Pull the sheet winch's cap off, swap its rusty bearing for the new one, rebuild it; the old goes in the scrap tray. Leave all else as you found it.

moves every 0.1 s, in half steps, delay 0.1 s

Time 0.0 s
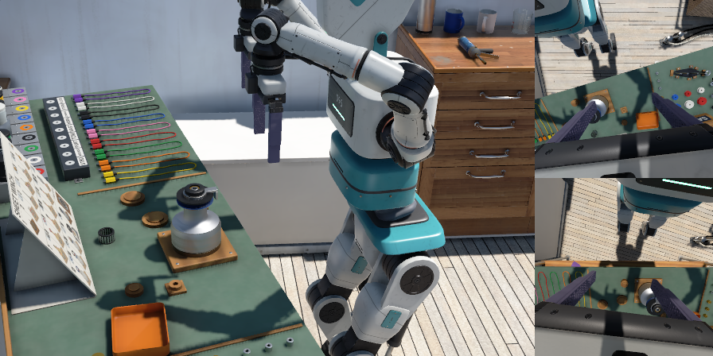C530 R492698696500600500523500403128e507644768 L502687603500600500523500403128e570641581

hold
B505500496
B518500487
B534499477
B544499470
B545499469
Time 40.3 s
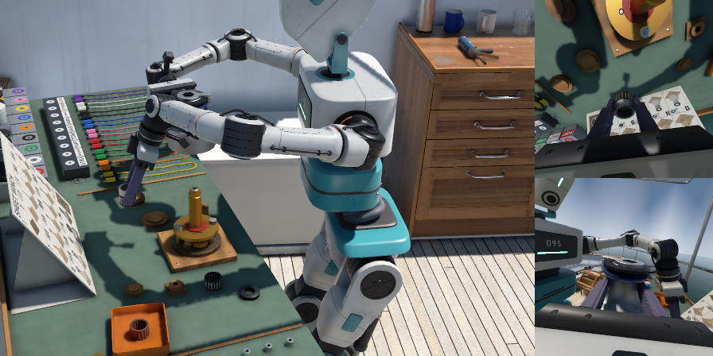C530 R455706684546502411411500454058e481696793 L417747647463593494516500401041e490677596

L597446488
L598446487
L598446487
L597448488e549466464
L587454489499498499500
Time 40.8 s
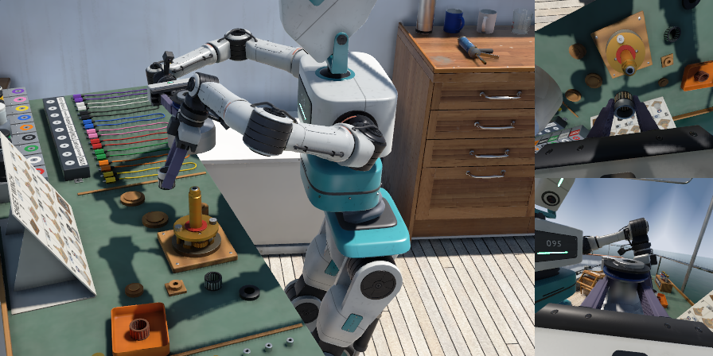C530 R455705684546502411411500454058e481696793 L443732643463593494516500401041e503667582

L576468491
L551496494
L530520497
L513522499
L504510499
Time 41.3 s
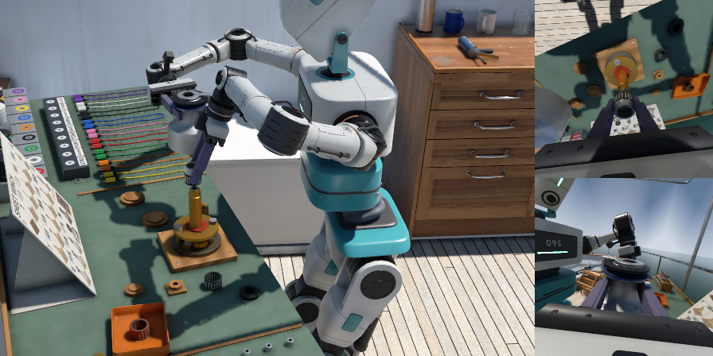C530 R455705684546502411411500454058e481696793 L457730641464593493517499401041e510664576

L503502500
hold
hold
hold
L500514500
L500528500
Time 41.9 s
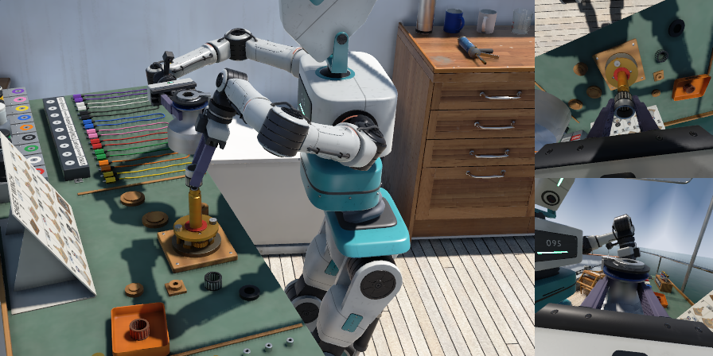C530 R455705684546502411411500454058e481696793 L458731641464593493517500401041e510664576

L500540500
L500548500
L503562500e490520498
L504592499e485532498
L499604501e479544497
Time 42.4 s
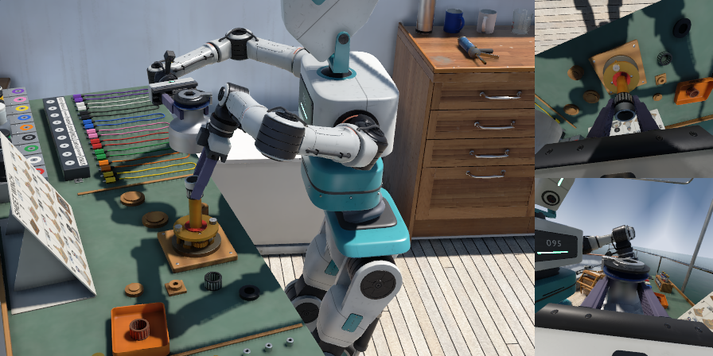C530 R455705684546502411411500454058e481696793 L458743641463593492517498402042e508667577

L499580501503500500500e482536500
L499558501
L499536501500500500518
L499514501
hold
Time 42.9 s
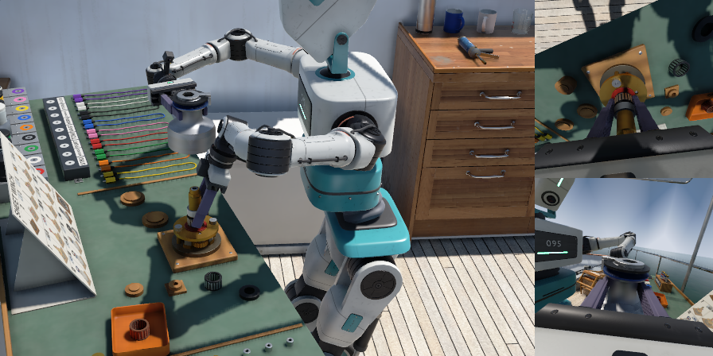C530 R455705684546502411411500454058e481696793 L458761641464593493517500401041e503676576

hold
hold
hold
hold
hold
L501484501
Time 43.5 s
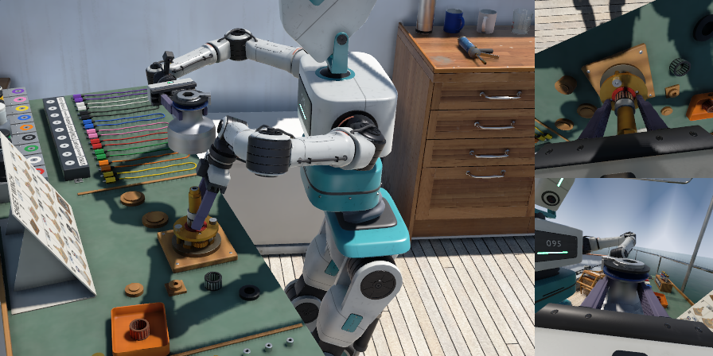C530 R455705684546502411411500454058e481696793 L457761641464593494517500401059e503676577

L500466500
L501438499
L501414499
L500398500
L501396499e525456501
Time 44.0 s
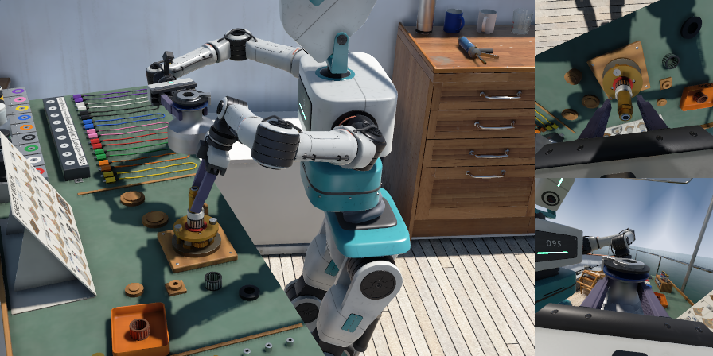C530 R455705684546502411411500454058e481696793 L457745641463593494517500401059e506671576

L505414490500500497500e526464499
L508440479500500494500
L517476456502498487500
L528506432504498480500
L534530415506498473500
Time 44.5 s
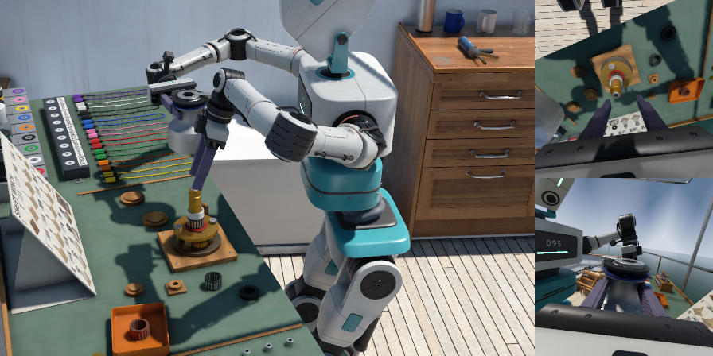C530 R455705684546502411411500454058e481696793 L461730632472596495518500402059e516667570

L537544410506496471500
L537558416506496468500e537540464
L535568423504498469500
L529580434503498479500
L521590443501498489500
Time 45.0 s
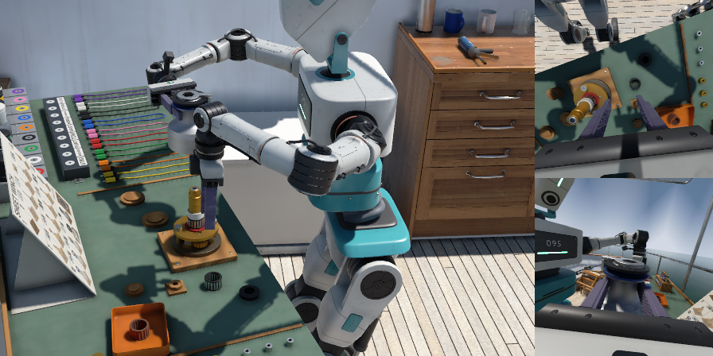C530 R455705684546502411411500454058e481696793 L470746610499600500520500402059e526679559

L515598460
L510598472
L505584485e503524495
L503562495e499512499
L501534499
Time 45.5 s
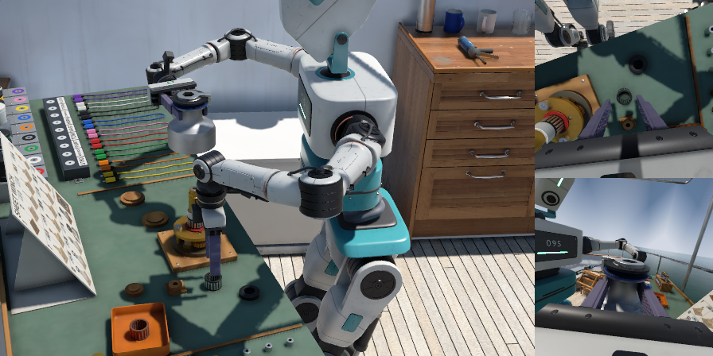C530 R455705684546502411411500454058e481696793 L472769603501600500520500402059e529688556

L500514500
hold
hold
hold
L501510501
L503522500
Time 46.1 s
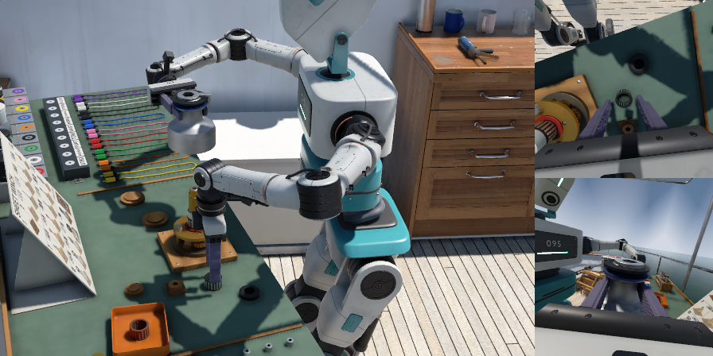C530 R455705684546502411411500454058e481696793 L472772603500600500520500402059e528689556

L503534500
L500538500500500500460
L500526500500500500460
L500512500500500500460
L501502499501500501460
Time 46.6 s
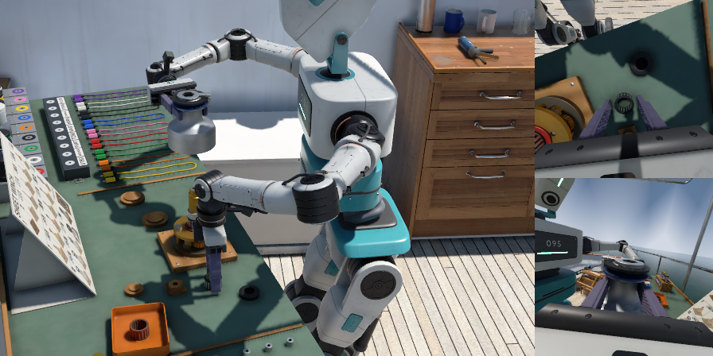C530 R455705684546502411411500454058e481696793 L472780603501600500520500402058e527691557

L501500499501500501490
L501500499500500500490
L500500500500500500490
hold
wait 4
L500486500
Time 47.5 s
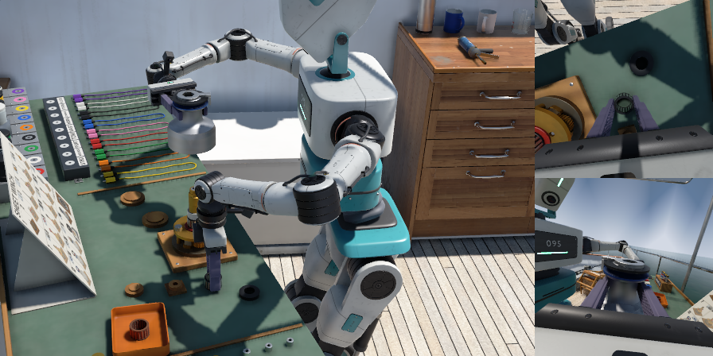C530 R455705684546502411411500454058e481696793 L472780603500600500520500402042e527691556

L500468500
L501438501
L501412501
L501400501e508462503
L500396506499500499500e503458506
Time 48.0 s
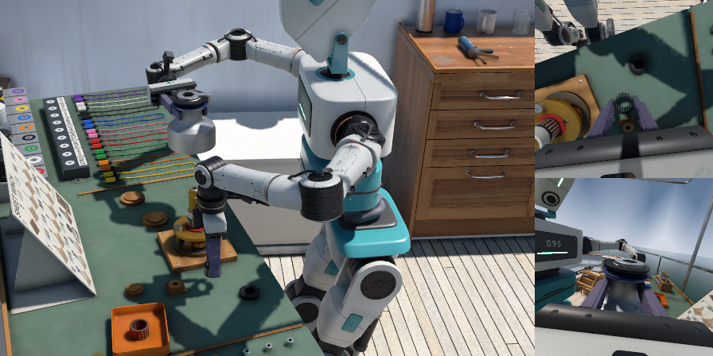C530 R455705684546502411411500454058e481696793 L472768603500600500520500402042e530688556

L495394515
L490398528
L483406544
L480418561500496500500
L473438578500490500500
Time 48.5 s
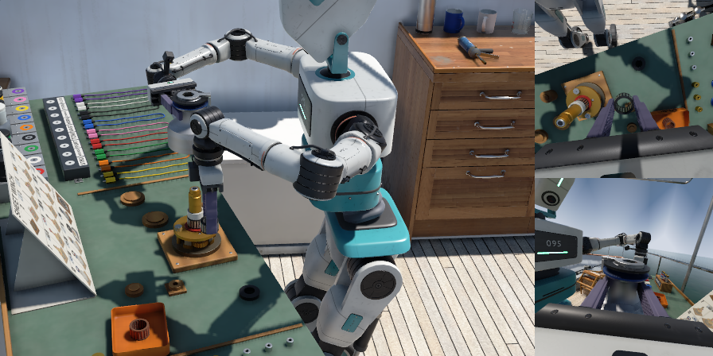C530 R455705684546502411411500454058e481696793 L470740609500600500520500402042e526677560

L467458589500486500500e438454556
L465480596501484501500e436460563
L465494596501484501500e439472563
L472504579501488501500e449484554
L480508558501492501500
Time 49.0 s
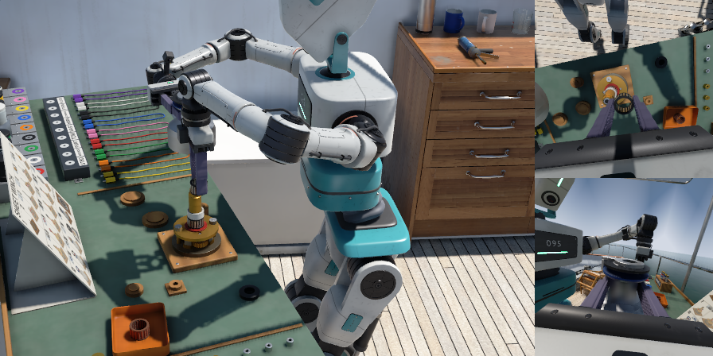C530 R455705684546502411411500454058e481696793 L461730633501600499533499405042e509666576

L490506531
L497500511
L500498503
hold
hold
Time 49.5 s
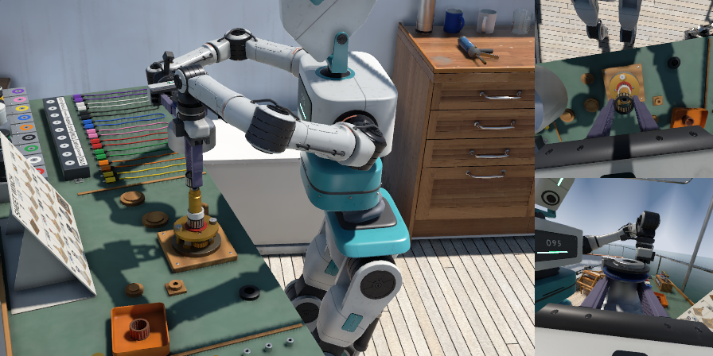C530 R455705684546502411411500454058e481696793 L458731642500600500536500407042e504665582

L501500499
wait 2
L501512499
L501526499
L501538499
L503544500
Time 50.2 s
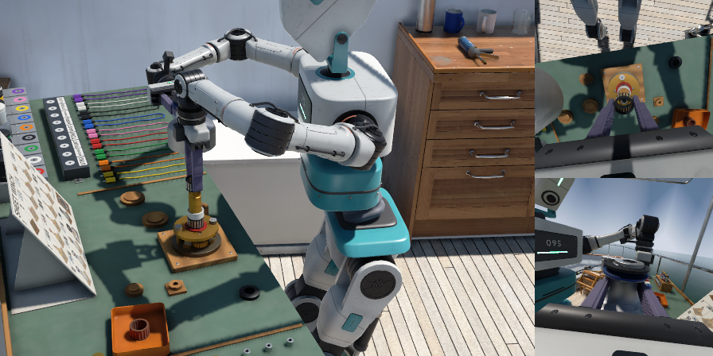C530 R455705684546502411411500454058e481696793 L458735641500600500536500407042e504667581

L503554500
L501560501
L501548501e494514500
L500530500500500500516
L503512500
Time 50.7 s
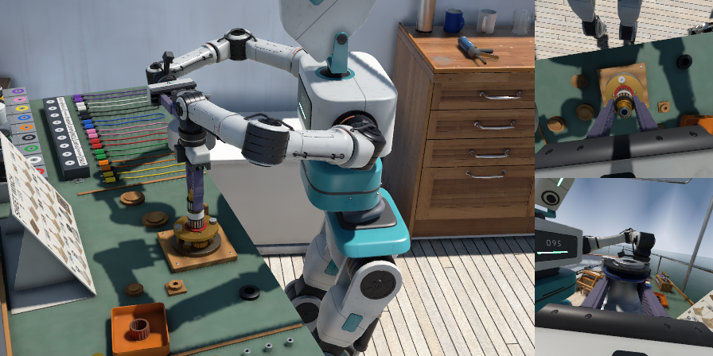C530 R455706684546502411411500454058e481696793 L459749641500600500536500407042e501672581

hold
hold
L500500500
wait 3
L500484500
L500464500
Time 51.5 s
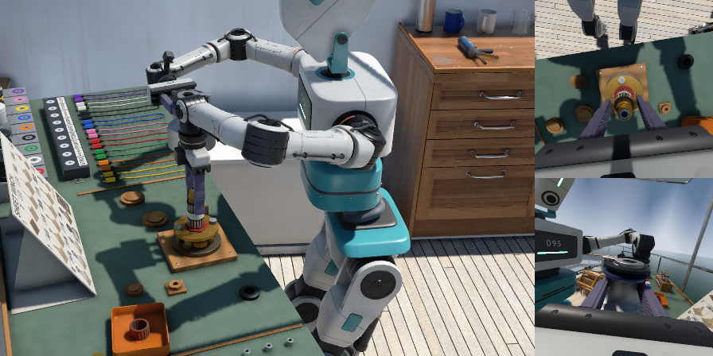C530 R455705684546502411411500454058e481696793 L459750641501600500536500407058e501673580

L500434500
L500410500500500500504
L503396500e515456511
L501390501500502500510e516454515
L501388501500504500500e512458519
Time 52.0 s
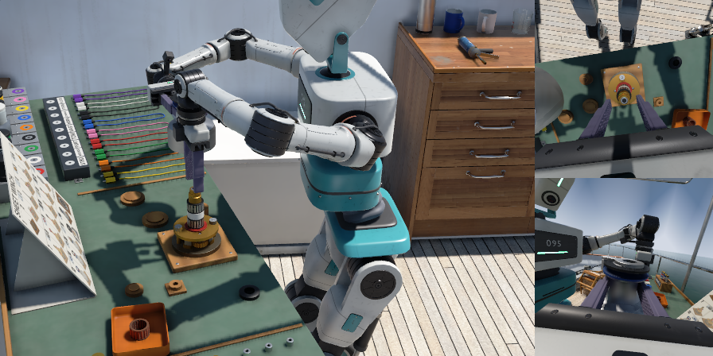C530 R455705684546502411411500454058e481696793 L459731641501600500536500407058e504665582

R501494499 L500390500500506500506e510460523
R502494487 L500388500e508458527
R504494472 L501390501500504500505e507460532
R509494447 L501394499500504500500e511452539
R513494424499498499500 L501404499500504500500e522442545
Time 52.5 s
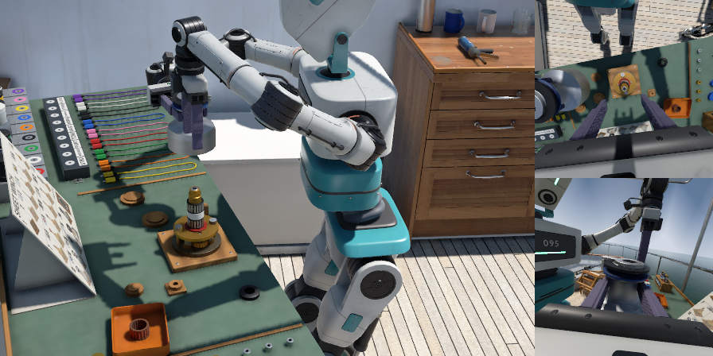C530 R455705681546502411411500454058e479696791 L458700642500600501532500405078e507654588

R516492405 L500428500e523448541
R516490395500498500500 L500454500499502501500e517464531
R516492392500498500500 L500478500e509482516
R514494393
R512500406497500500500
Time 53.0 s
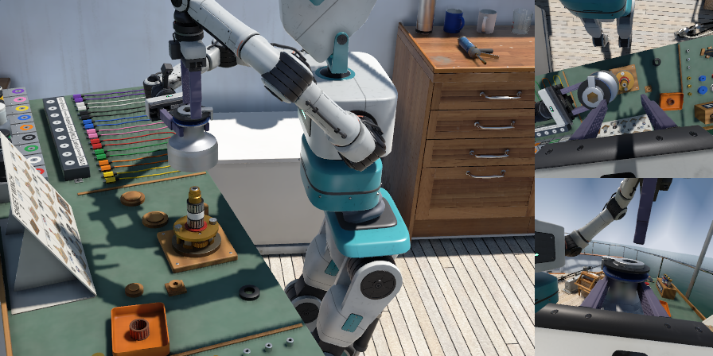C530 R458704656548502412412500452058e471696775 L458683642500600500530500404078e512643597

R510510424497498500500e486506437 L501502499
R507532451e490512456 L501510501
R504552475e497528476 L501522501
R500560492e499538487 L500544500
R500554500 L500564500
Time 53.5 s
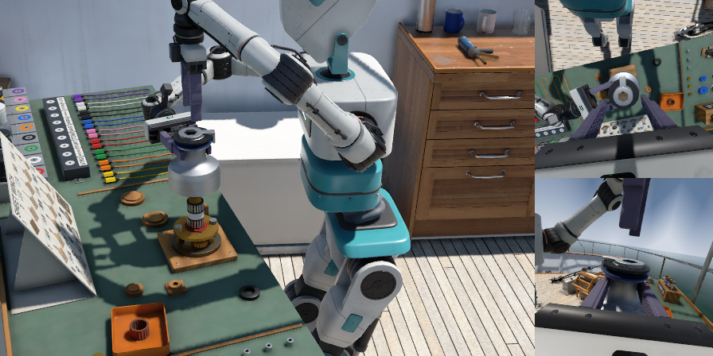C530 R460714638549502413413500451058e467702759 L458687641500600500530500405078e512644594

R501552501 L499576499
R503552500 L499578499
R500540500 L500566500
R501528501 L500550500
R503512500 L500526500
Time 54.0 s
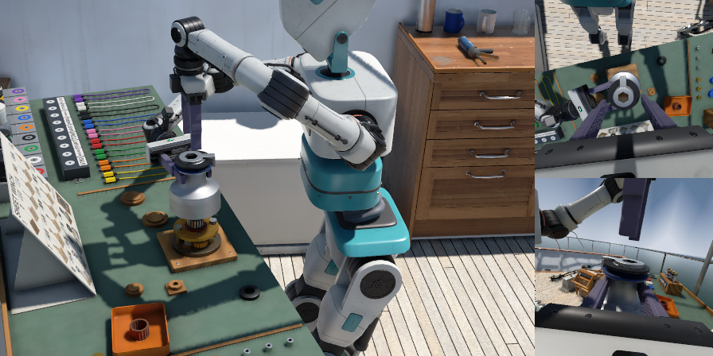C530 R460728638549502413413500451058e468710758 L458706641500600500530500405078e510651588

L501510501e503500503
hold
hold
hold
hold
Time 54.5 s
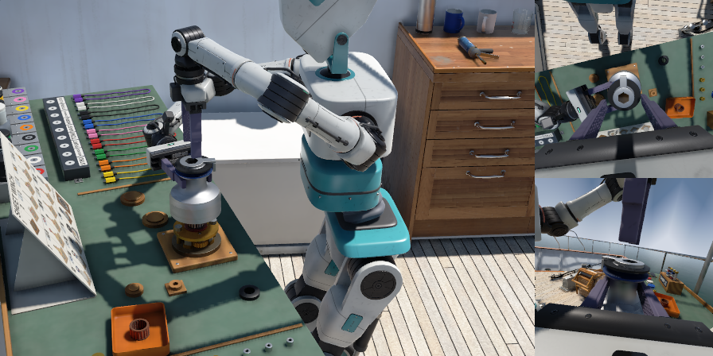C530 R461729637549502413413500451058e468711758 L458708641500600500530500405078e510651588

L500506500
L499516501
L499528501
L499534501
L500532503
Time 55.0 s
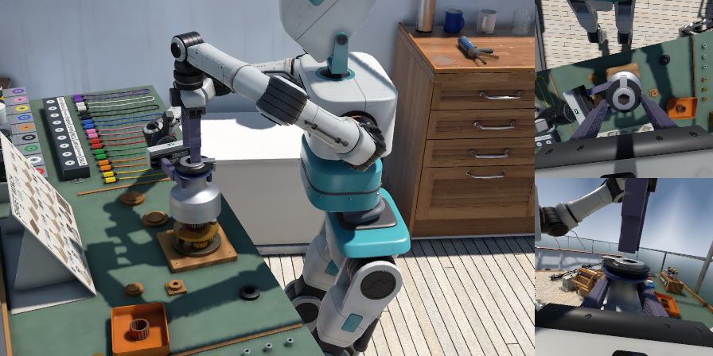C530 R460729638549502413413500451058e468711758 L457713641500600500530500405078e509652588

L500526500500500500460
L500516500500500500460
L501508501500500500460
L501502501
L500500500500500500460
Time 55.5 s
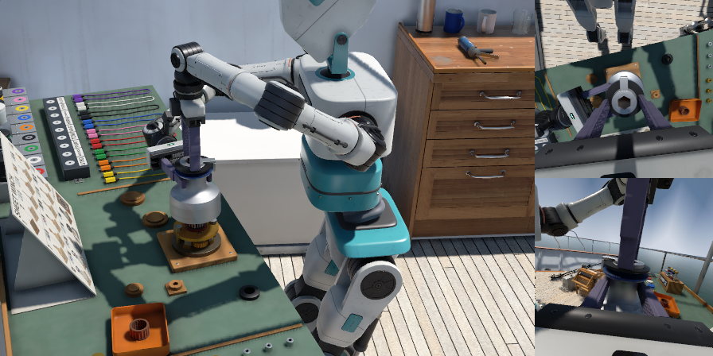C530 R461729638549502413413500451058e468711758 L457718642500600500530500404057e508655587

L500498500500500500490
L500498500500500500490
L501498501500500500490
hold
R501496501
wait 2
R501504501 L501500499
R501514501
